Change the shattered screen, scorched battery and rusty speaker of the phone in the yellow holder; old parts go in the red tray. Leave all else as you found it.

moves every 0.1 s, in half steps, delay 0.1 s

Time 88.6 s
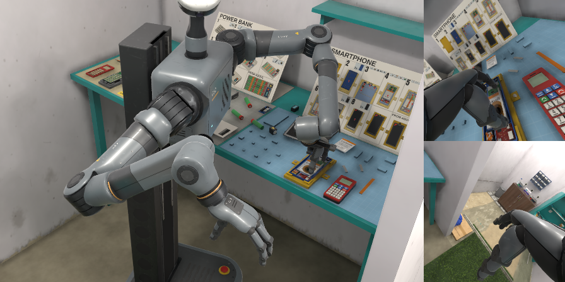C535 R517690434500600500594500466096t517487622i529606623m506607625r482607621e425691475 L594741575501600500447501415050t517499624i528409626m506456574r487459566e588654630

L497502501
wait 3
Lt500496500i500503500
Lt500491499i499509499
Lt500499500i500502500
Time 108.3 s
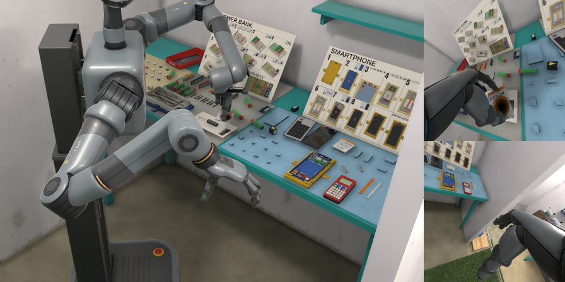C535 R513690472500600500600500509096t517487622i529606623m506607625r482607621e411691470 L518727634500600501489501401035t515488624i527419625m506455564r486457556e490643683

L526500541500502500500t503476496i498523495
L542502567
L547502589500502500500t503477497i498522496
L540500605500504500500
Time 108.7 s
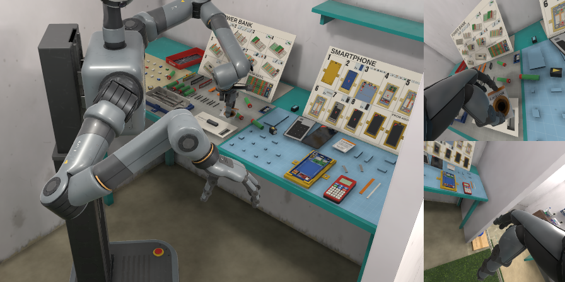C535 R513690472500600500600500509096t517487622i529606623m506607625r482607621e411691470 L523727642500600501488501401035t515488624i527419625m506455564r486457556e486642688

L526500616
L512500619501502498500t503478497
L503500620501502498500
L493500621501504498500i498521496
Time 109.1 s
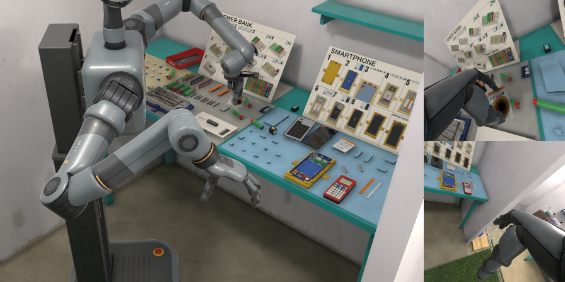C535 R513690472500600500600500509096t517487622i529606623m506607625r482607621e411691470 L530728666499600501486501401035t515488624i527419625m506455564r486457556e472640701

L484500621
L473500619500502500500
L467500618500502500500
L457500614501502498500
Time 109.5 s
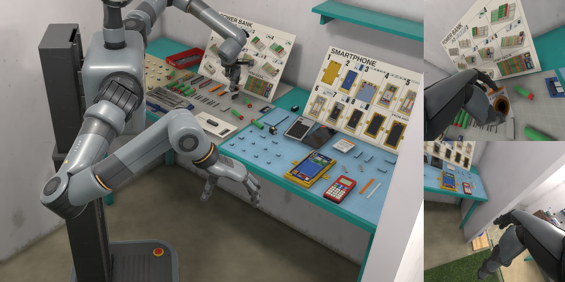C535 R513690472500600500600500509096t517487622i529606623m506607625r482607621e411691470 L527728693500600501484501401035t515488624i527419625m506455564r486457556e453639710

L448500611501502498500
L438500607500502500500
L432500602500502500500
L424500596501502498500
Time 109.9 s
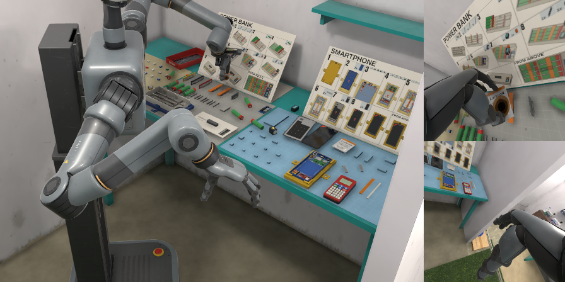C535 R513690472500600500600500509096t517487622i529606623m506607625r482607621e411691470 L517728717500600501482500402035t515488624i527419625m506455564r486457556e432639714

L417500592501504498500
L409500586e427508486
L404500578500502500500
L400500570500504500500
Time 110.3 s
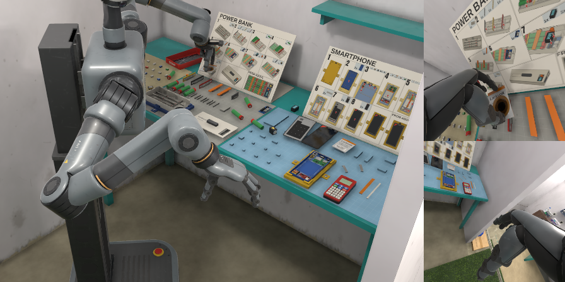C535 R513690472500600500600500509096t517487622i529606623m506607625r482607621e411691470 L499728738500600501479501402035t515488624i527419625m506455564r486457556e411639710

L398502569500504500500
L425500583e475500487
L453500602500502500500e512504507
L487502616500504500500e543508526
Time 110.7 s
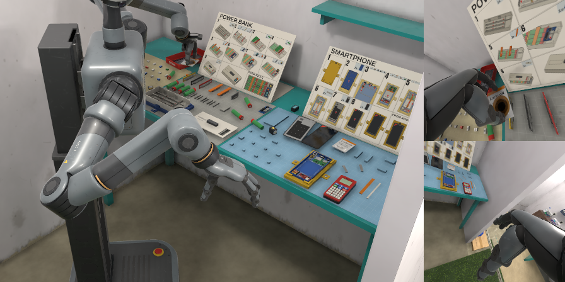C535 R513690472500600500600500509096t517487622i529606623m506607625r482607621e411691470 L479728754500600501477501403035t515488624i527419625m506455564r486457556e395640703

L505504620
L518500614501502498500
L519502597501502498500
L515512565
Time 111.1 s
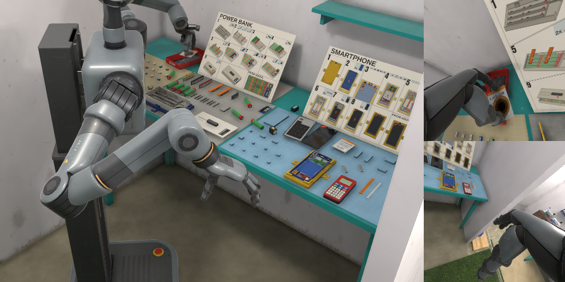C535 R513690473500600500600500509096t517487622i529606623m506607625r482607621e411691470 L479728780500600500475500403035t515488624i527419625m506455564r486457556e404641709

L511522532
L505516508
L502504497
hold
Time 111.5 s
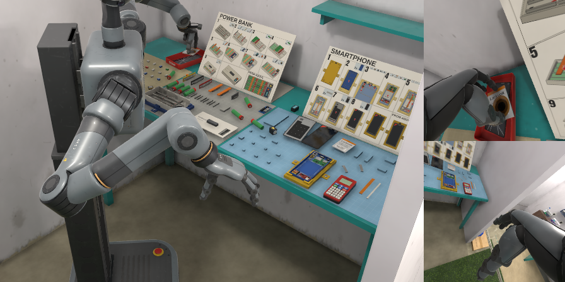C535 R512689473500600500600500509096t517487622i529606623m506607625r482607621e412690470 L481732791500600500474500403035t515488624i527419625m506455564r486457556e414641712

hold
hold
hold
hold
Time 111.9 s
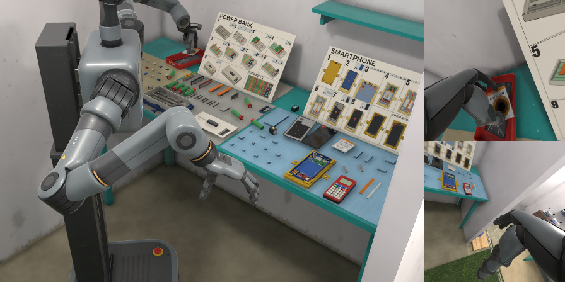C535 R512689473501600500600499509096t517487622i529606623m506607625r482607621e412690470 L480732791501600501475501403035t515488624i527419625m506455564r486457556e414641712

hold
hold
hold
hold
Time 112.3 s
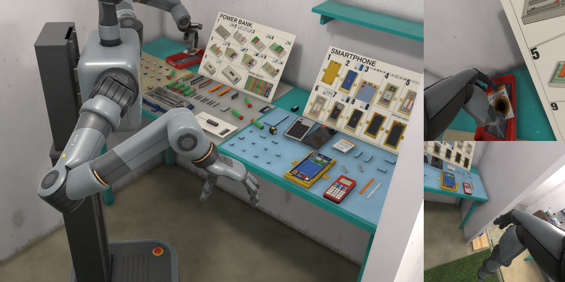C535 R513690472500600500600500509096t517487622i529606623m506607625r482607621e413690469 L481731791501600501475502403035t515488624i527419625m506455564r486457556e414641712

hold
L493504489
L492502486
L493502484
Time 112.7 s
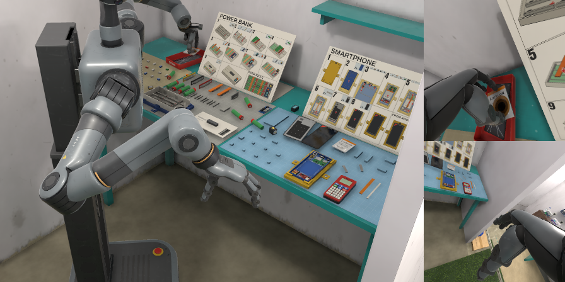C535 R513690472500600500600500509096t517487622i529606623m506607625r482607621e413690470 L481731790500600501474501403035t515488624i527419625m506455564r486457556e414641712

hold
L498500487
hold
hold
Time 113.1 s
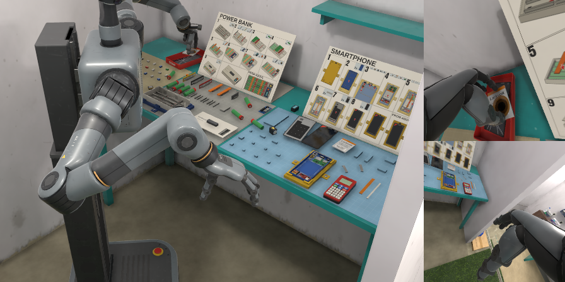C535 R512689473500600500600500509096t517487622i529606623m506607625r482607621e413690470 L481732790501600501475501403035t515488624i527419625m506455564r486457556e413641712

L500506507
L502518532499500502500
L500534554499498502500
L502546559e594546519
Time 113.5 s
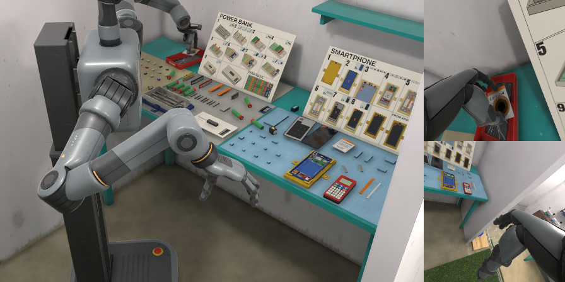C535 R512690472500600500600500509096t517487622i529606623m506607625r482607621e413690469 L480734795500600501475501403035t515488624i527419625m506455564r486457556e419641713

L499550537e566556514
L491558507500498500500
L492538490
L499510486
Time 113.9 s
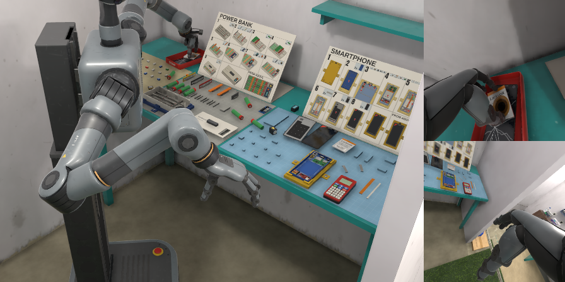C535 R513690473500600500600500509096t517487622i529606623m506607625r482607621e413690469 L481746805499600500476499403035t515488624i527419625m506455564r486457556e432649716

L501500482
hold
L503500483
hold
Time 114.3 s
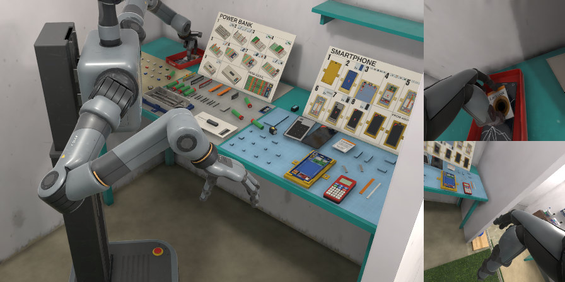C535 R512690472500600500600500509096t517487622i529606623m506607625r482607621e413690469 L480747805500600501476501403034t515488624i527419625m506455564r486457556e432649716

hold
hold
L506492483502500501500
hold
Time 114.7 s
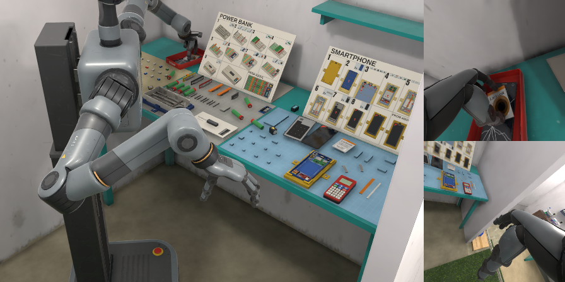C535 R512690472500600500600500509096t517487622i529606623m506607625r482607621e413690469 L480747805500600501476501403034t515488624i527419625m506455564r486457556e432649716

L505492484
hold
hold
hold
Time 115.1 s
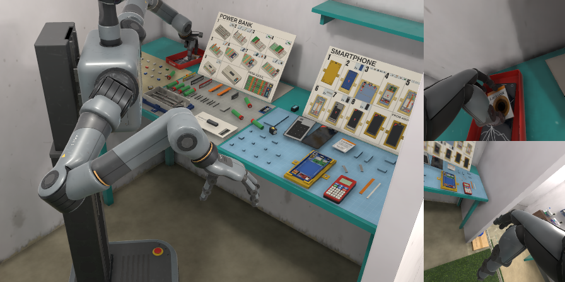C535 R512690473500600500600500509096t517487622i529606623m506607625r482607621e413690469 L481746805500600501476501403035t515488624i527419625m506455564r486457556e432649716

L501494482
Lt503479497
Lt503483497i499517497m500500501r500500501
Lt502494499i499506499m500501505r500501505
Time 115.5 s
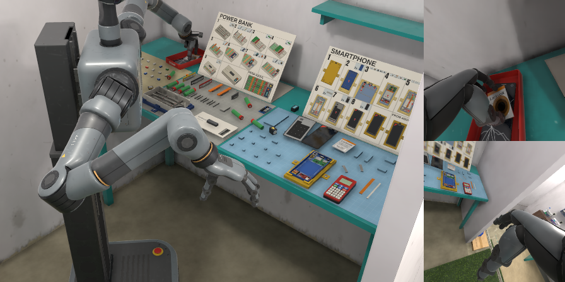C535 R512690473500600500600500509096t517487622i529606623m506607625r482607621e413690469 L481746804500600501476501403035t515488624i527419625m506455564r486457556e432648716

Lt502504500i501496500m500501508r500502506
Lt502506500i501493500m500500506r500501505
Lt501507500i501492500m500500506r500501506
Lt500504500i500496500m500500504
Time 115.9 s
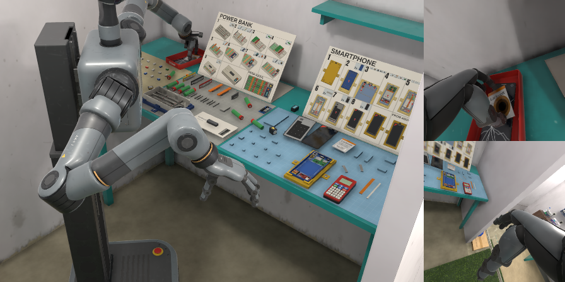C535 R512690473500600500600500509096t517487622i529606623m506607625r482607621e413690469 L481746804500600501476501403041t517492624i527414625m506456571r487459562e432648716

L503494483
Li500501500
L500494484
L498494485498500499500
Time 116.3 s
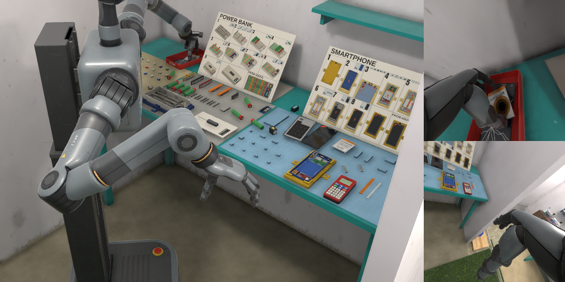C535 R512690473500600500600500509096t517487622i529606623m506607625r482607621e413690469 L481746804500600501476501403044t517495624i527412625m506456575r487460566e432648716

L498488485
L498480485
L503466483
L503458483499500502500
